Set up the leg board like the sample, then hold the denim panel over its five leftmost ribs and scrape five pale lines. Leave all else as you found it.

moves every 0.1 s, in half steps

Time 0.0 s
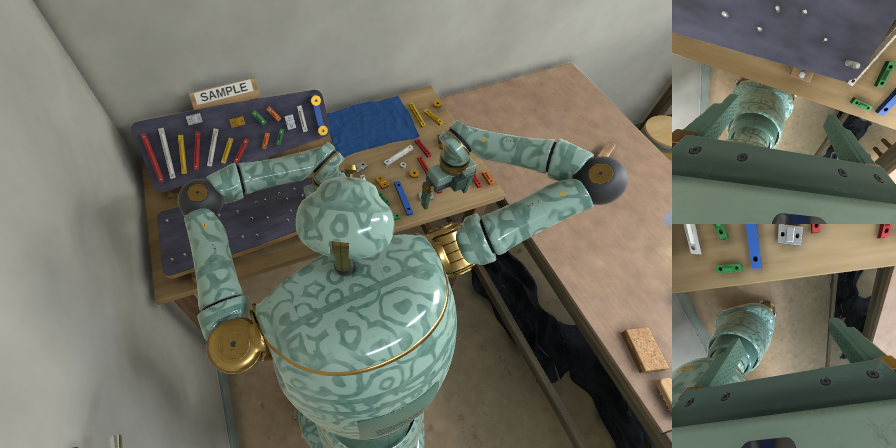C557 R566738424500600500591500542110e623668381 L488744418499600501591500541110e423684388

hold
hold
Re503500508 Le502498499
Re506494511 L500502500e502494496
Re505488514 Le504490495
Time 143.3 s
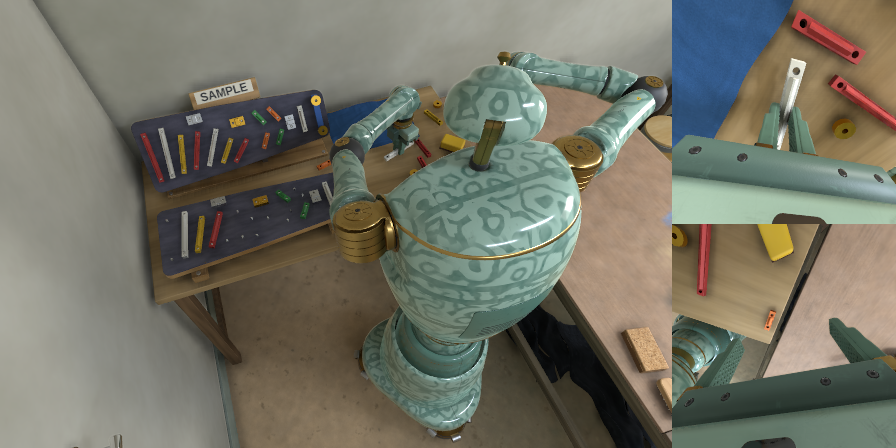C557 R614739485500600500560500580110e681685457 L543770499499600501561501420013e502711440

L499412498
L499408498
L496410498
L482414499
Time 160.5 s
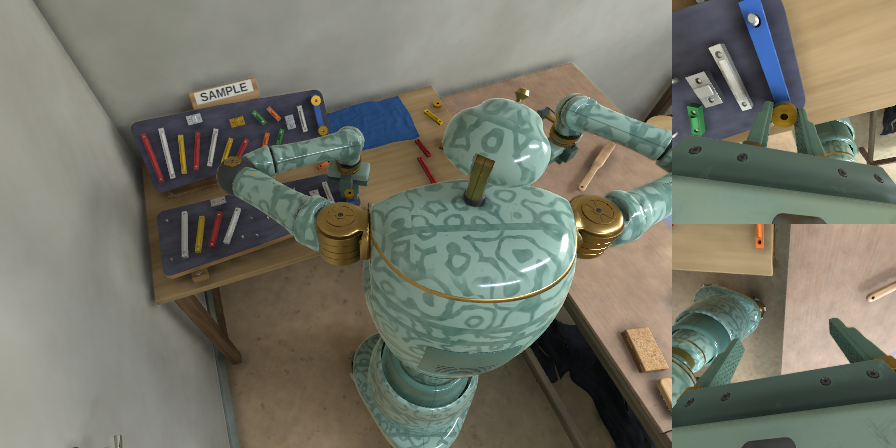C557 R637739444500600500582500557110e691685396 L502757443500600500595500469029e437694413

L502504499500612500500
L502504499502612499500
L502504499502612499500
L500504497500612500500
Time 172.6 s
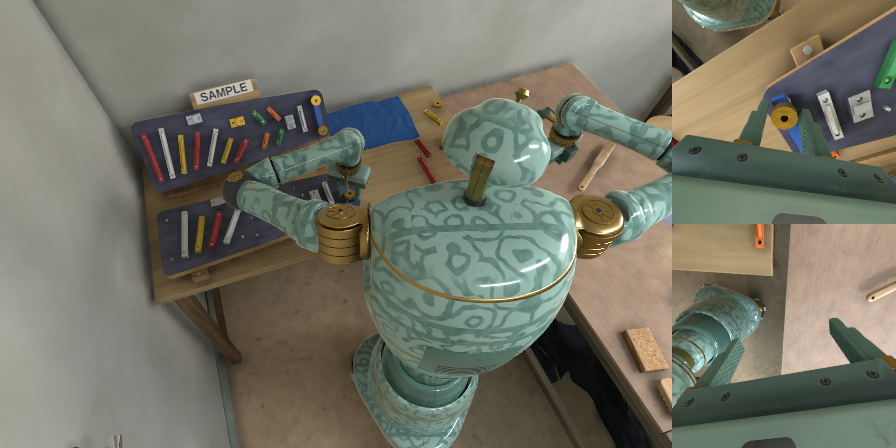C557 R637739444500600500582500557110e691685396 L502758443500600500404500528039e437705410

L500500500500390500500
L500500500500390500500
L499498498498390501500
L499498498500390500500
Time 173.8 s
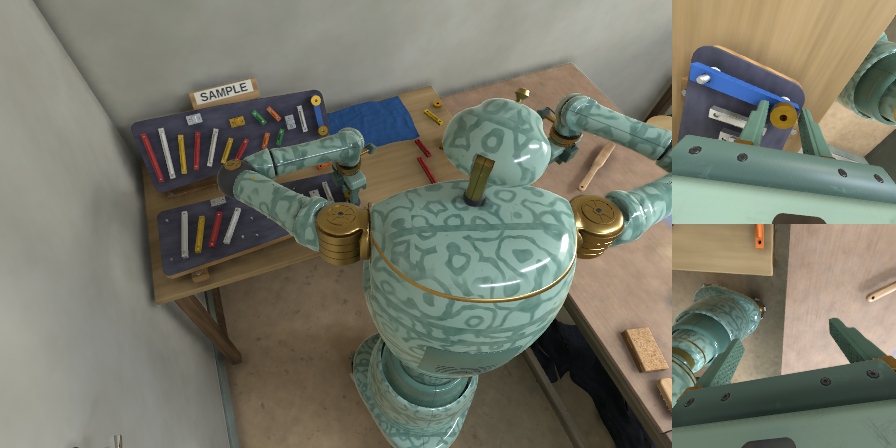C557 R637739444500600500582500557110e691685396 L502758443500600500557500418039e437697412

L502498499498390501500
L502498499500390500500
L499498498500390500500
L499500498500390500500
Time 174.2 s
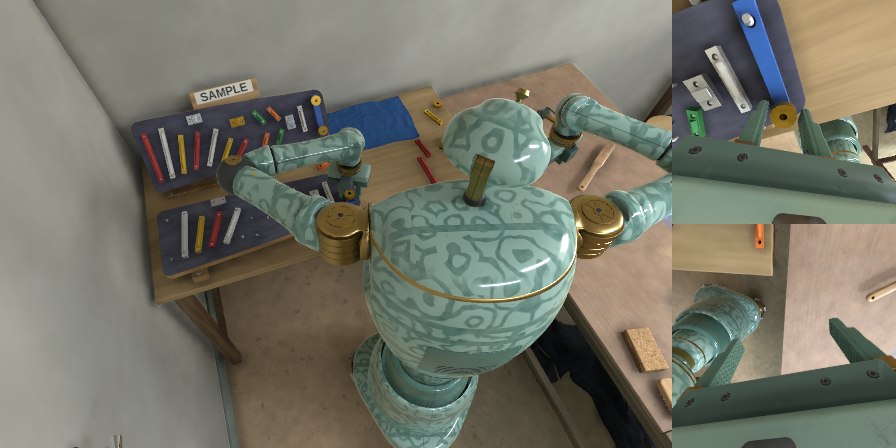C557 R637739444500600500582500557110e691685396 L502758443500600500599500485039e437694413

L500500500500390500500
L502500499500390500500
L500498500500390500500
L499498498500422500500
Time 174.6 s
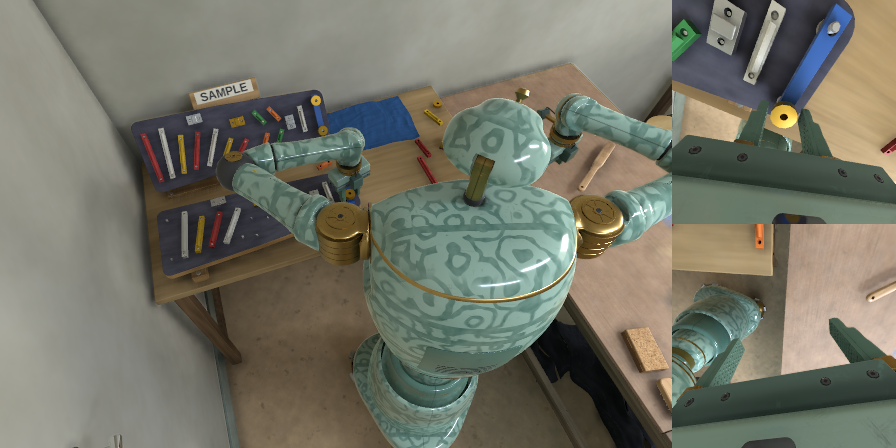C557 R637739444500600500582500557110e691685396 L502758443500600500584500553039e437692414

L499498498500466500500
hold
L500500500500500500461
hold
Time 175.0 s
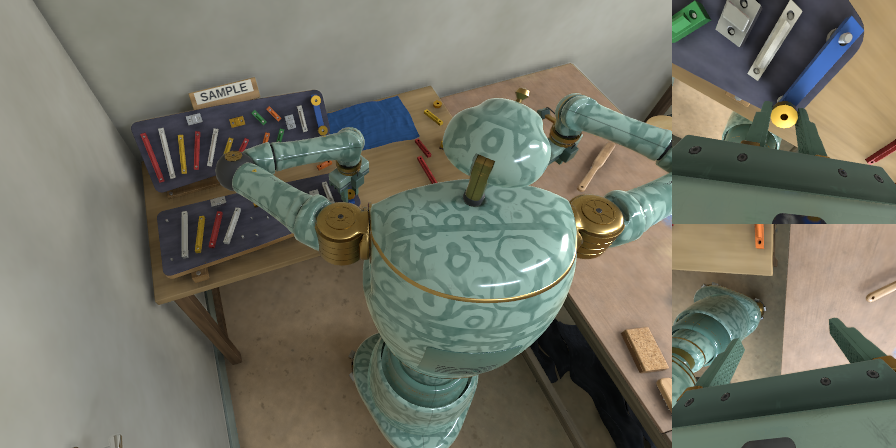C557 R637739444500600500582500557110e691685396 L502758443500600500575500566031e437691414

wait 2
L500500500500502500500
L499500498500534500500
L499500498502576499500
L500500500500602500500
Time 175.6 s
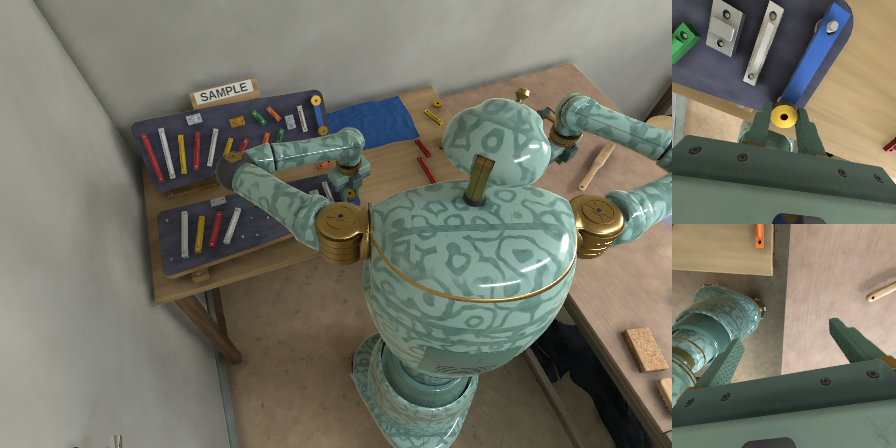C557 R637739444500600500582500557110e691685396 L502758443500600500590500543030e437692413

L500500500500610500500
L502500499502610499500
L502500499500610500500
L502500499500610500500
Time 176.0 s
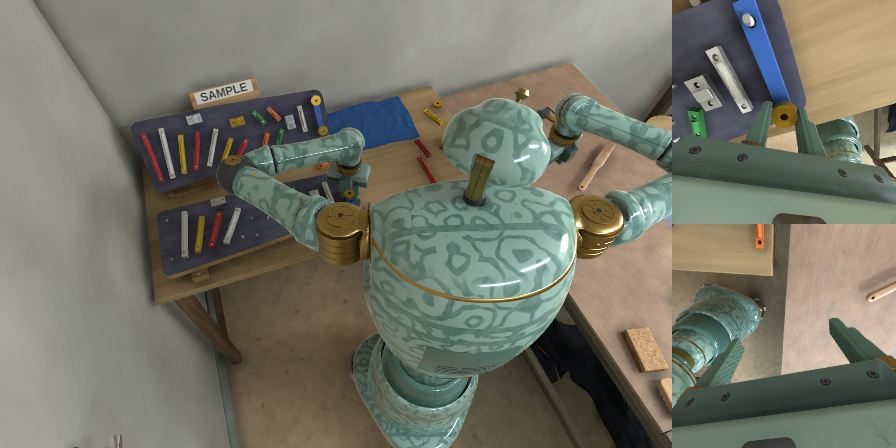C557 R637739444500600500582500557110e691685396 L502758443499600500593501464030e437694413

L502500499500612497500
L502500499499612498500
L502500499500610500500
L503500498499610498500
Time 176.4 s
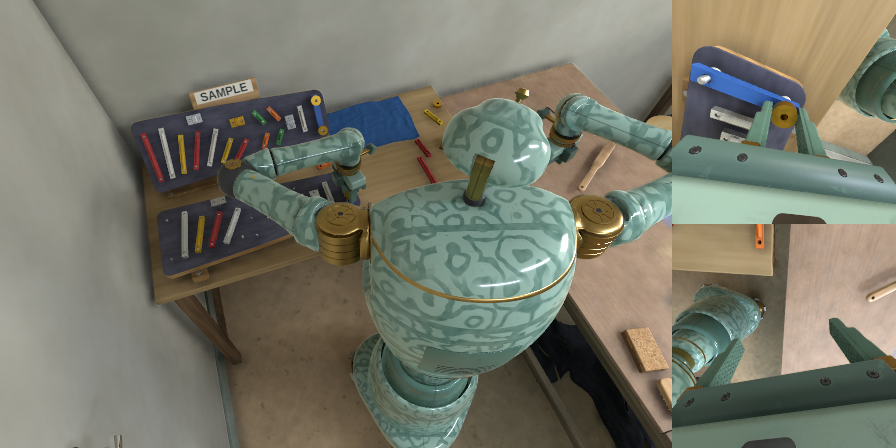C557 R637739444500600500582500557110e691685396 L502758443499600501538501407030e437697412

L503500498499610498500
L503500498500610500500
L503500498500610500500
L503500498499612498500
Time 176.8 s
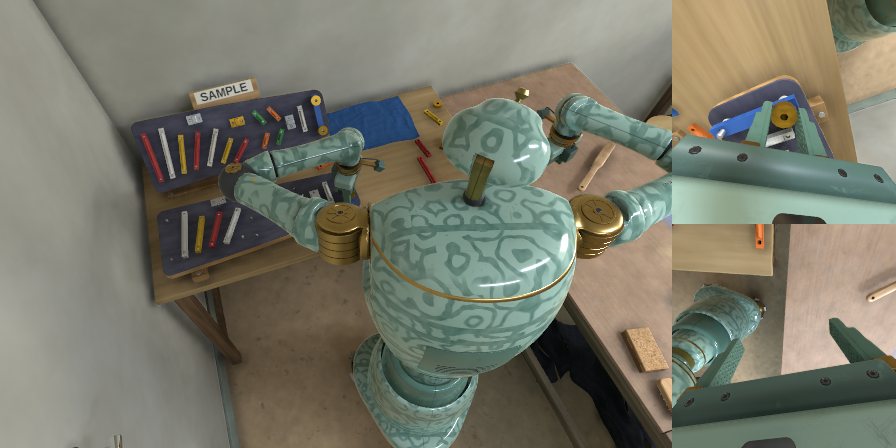C557 R637739444500600500582500557110e691685396 L502758443499600501468500405030e437699412

L502500496499612498500
L502500496500610500500
L502500496500610500500
L502500496500610500500
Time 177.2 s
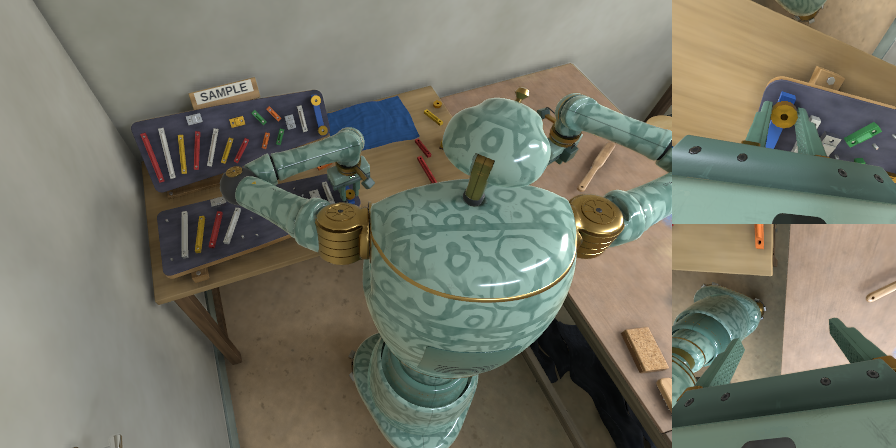C557 R637739444500600500582500557110e692685396 L502758443500600501405500469030e437702411

L502500496500612500500
L501500494500612500500
L501500494500610500500e504522495
L501500494500610500500
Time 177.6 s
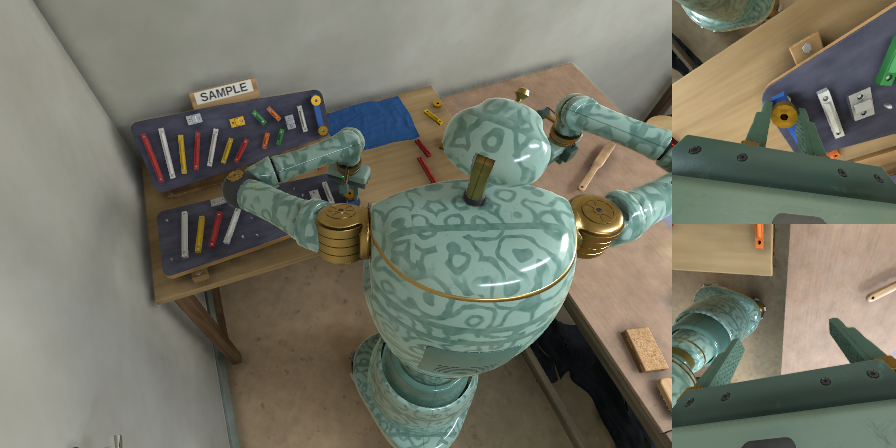C557 R637739444500600500582500557110e692685396 L502758443500600500412500548030e438706410

L499500496500610500500
L499500496500612500500
L499500496500610500500
L499500496500578500500
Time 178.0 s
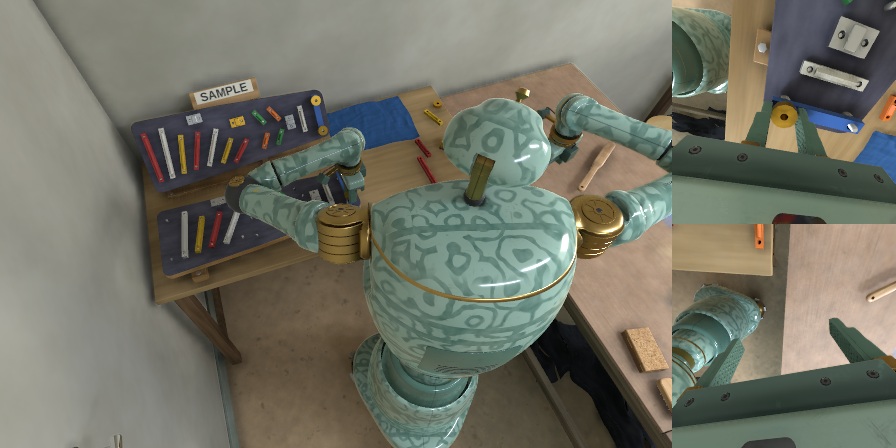C557 R637739444500600500582500557110e692685396 L502758443500600500475500597030e438709409

L498500497500534500500
hold
hold
L499500498500500500500
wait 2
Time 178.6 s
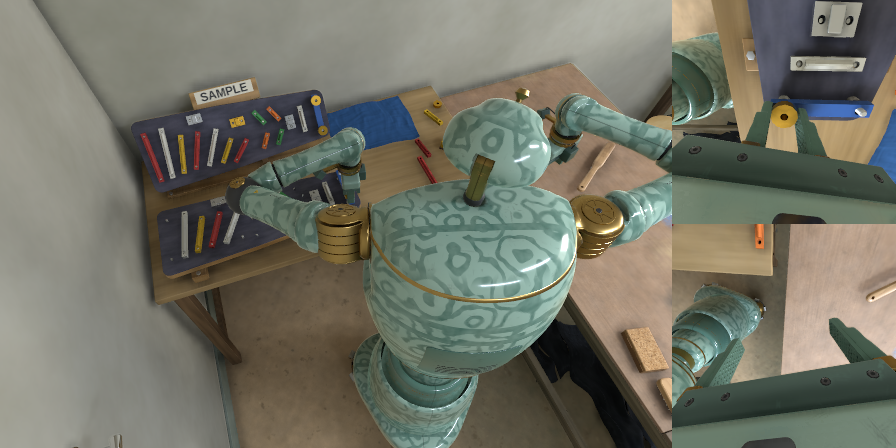C557 R637739444500600500582500557110e691685396 L502758443500600500491500600030e438710409

hold
hold
L499500498500500500500
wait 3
L500500500500500500510
L500500500500500500508
hold
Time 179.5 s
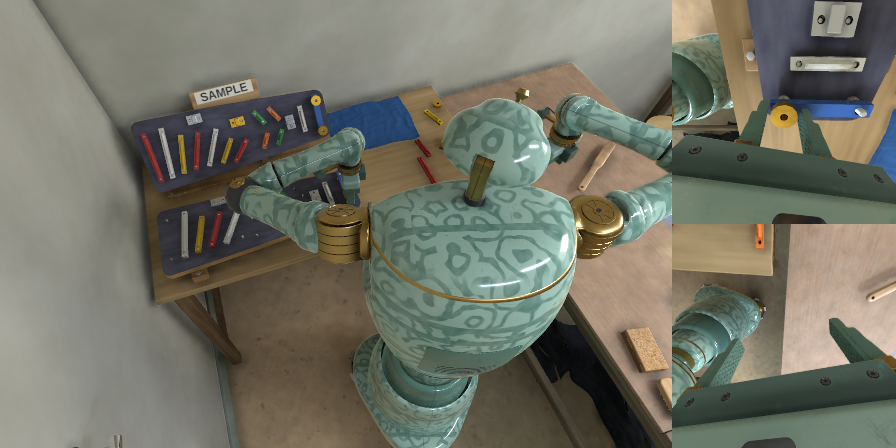C557 R637739444500600500582500557110e691685396 L502758443500600500491500600039e439710409

hold
L499498498500482500500
L500498497500438500500
L499498496500404500500
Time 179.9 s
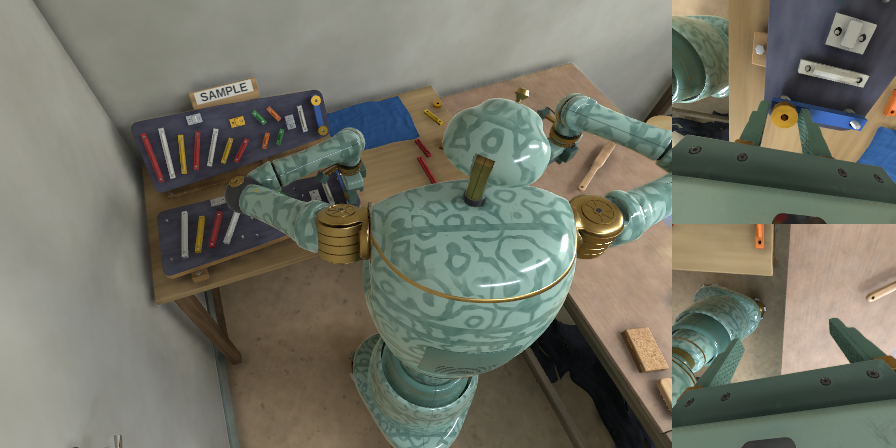C557 R637739444500600500582500557110e691685396 L502758443500600500462500593038e438709410

L499500498500392500500
L500500500500390500500
L500498500500390500500
L500498497500390500500
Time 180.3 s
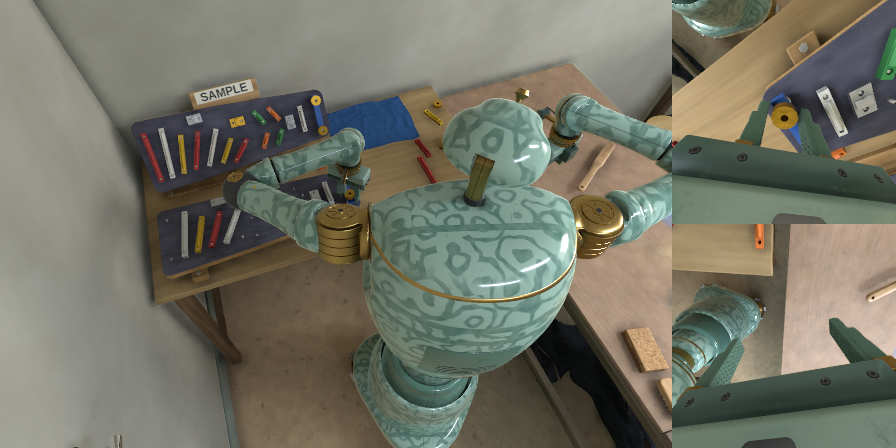C557 R637739444500600500582500557110e691685396 L502758443500600500411500545038e437705410

L499500498500390500500
L500500500500388500500
L500498500500388500500
L500498500500390500500
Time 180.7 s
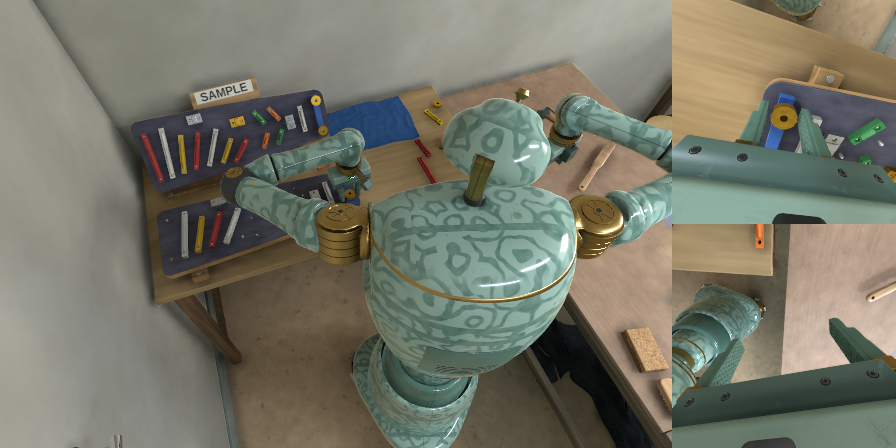C557 R637739444500600500582500557110e692685396 L502758443500600501410500456038e437702411

L499500498498390501500
L500500500500390500500
L502498499500390500500
L500498497500390500500
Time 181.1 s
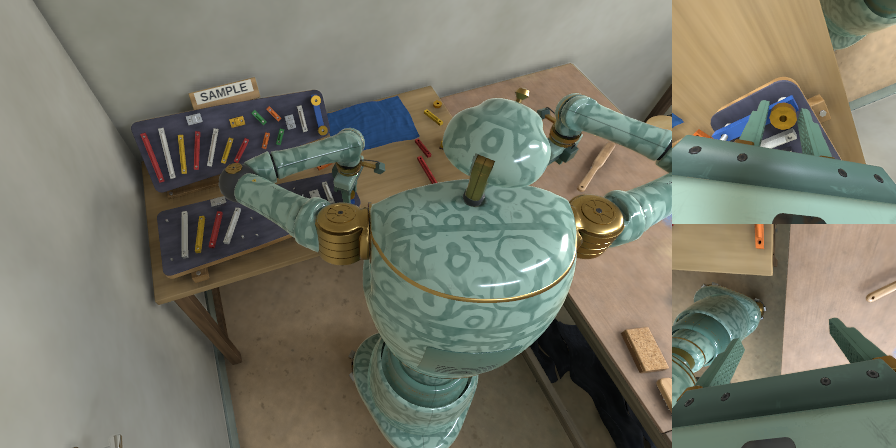C557 R637739444500600500582500557110e692685396 L502758443500600501471500404038e437700412

L500498500500390500500
L500500500499390498500
L500500500499390498500
L499500498500390500500
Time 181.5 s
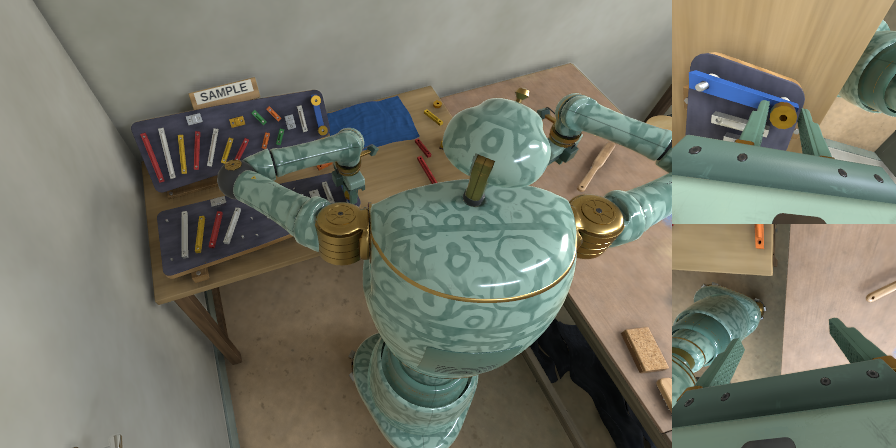C557 R637739444500600500582500557110e691685396 L502758443500600500550500413038e437697412

L500498497500390500500
L502498499500390500500
L500500500500390500500
L500500500500390500500
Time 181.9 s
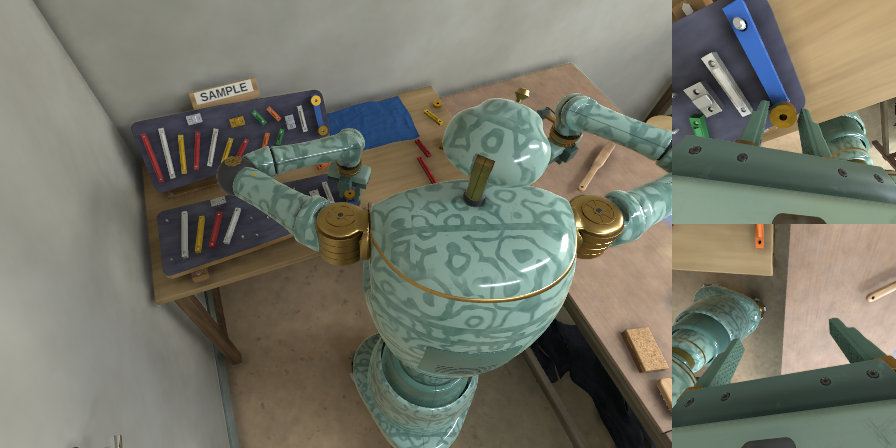C557 R637739444500600500582500557110e691685396 L502758443500600501597501477038e437694413

L500498500499388498500
L500498497499388498500
L499498498500390500500
L500500500500408500500
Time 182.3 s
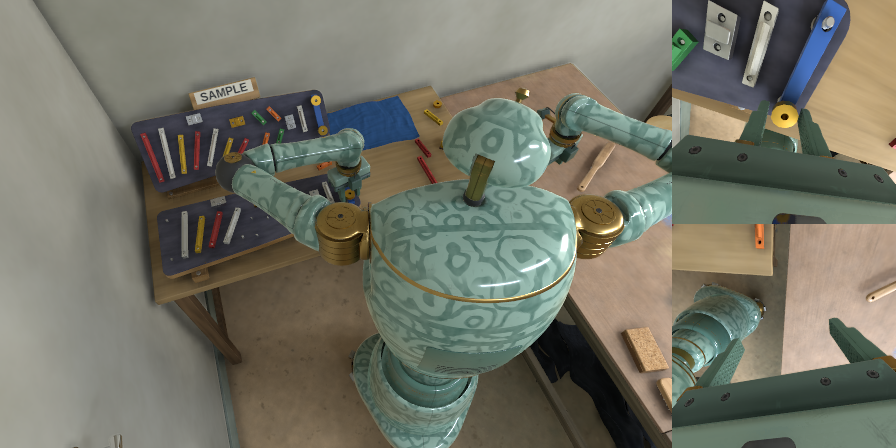C557 R637739444500600500582500557110e691685396 L502758443500600500588500547038e437692413

L500500500500448500500
hold
hold
L500498500500500500462
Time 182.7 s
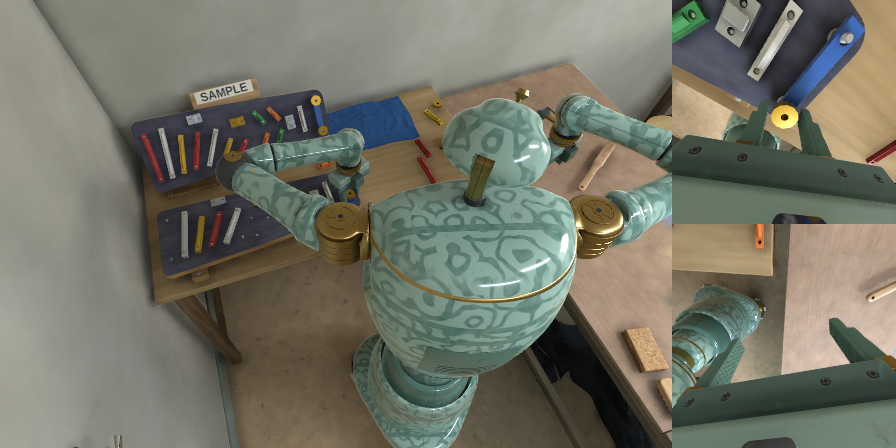C557 R637739444500600500582500557110e692685396 L502758443500600500575500566035e437691413

hold
hold
hold
L499498498500518500500
L499498498500560500500
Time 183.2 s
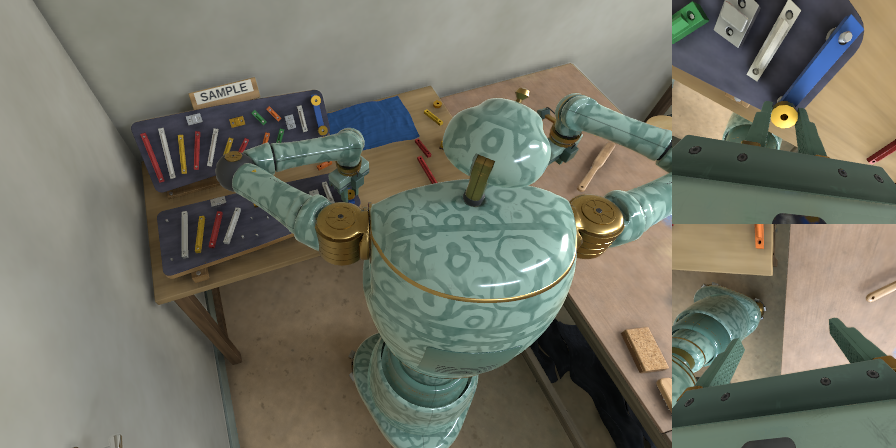C557 R637739444500600500582500557110e692685396 L502758443500600500578500562030e437692413

L500498500500596500500
L500498500500608500500
L500498500500610500500
L502498499500610500500
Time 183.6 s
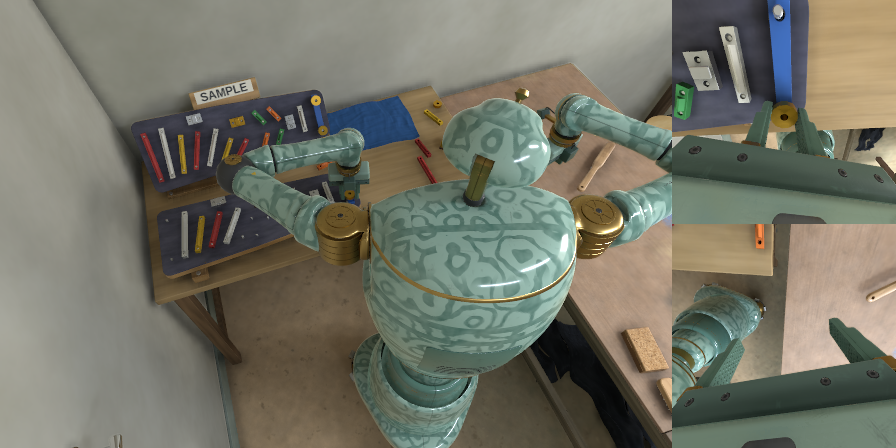C557 R637739444500600500582500557110e691685396 L502758443500600500600500492030e437694413

L502498499500610500500
L502498499500610500500
L502498499500610500500
L502498499500612500500
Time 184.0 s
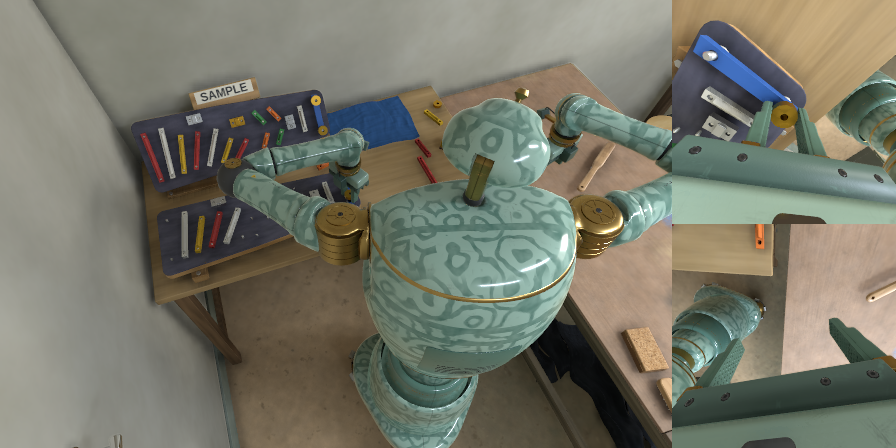C557 R637739444500600500582500557110e691685396 L502758443500600500563500422030e437696412

L503498498500612500500
L503498498500610500500
L503498498500610500500
L503498498500610500500
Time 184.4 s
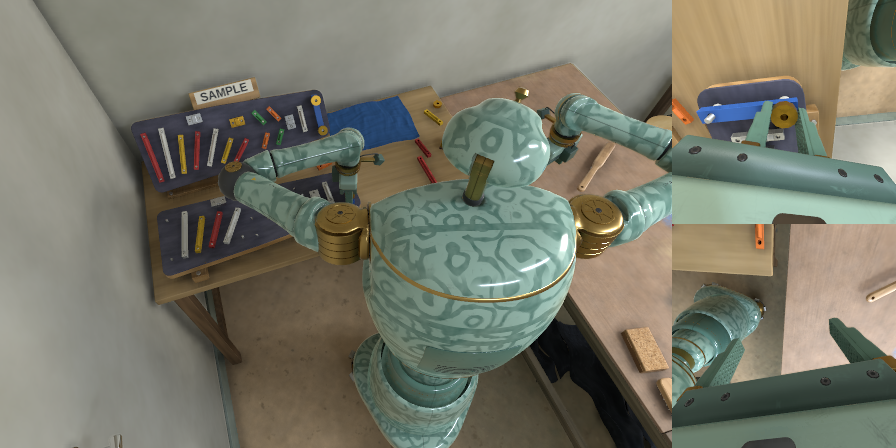C557 R637739444500600500582500557110e691685396 L502758443499600500486500401030e437699412

L503498498500610500500
L503498498500612500500
L502498496500612500500
L502498496500610500500
